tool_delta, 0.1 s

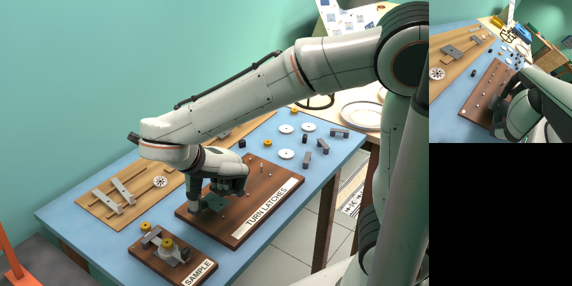R -30 686 742, 0 100 -1, 67 0 74, 22, tips 24 37 155, 24 97 156, 9 63 89, -14 60 80, -31 59 73. Base. Camera 736, -2 57 82, 100 4 0

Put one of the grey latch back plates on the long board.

R498500502500500500485t501508498i501493497m500500500r500500500l501500501
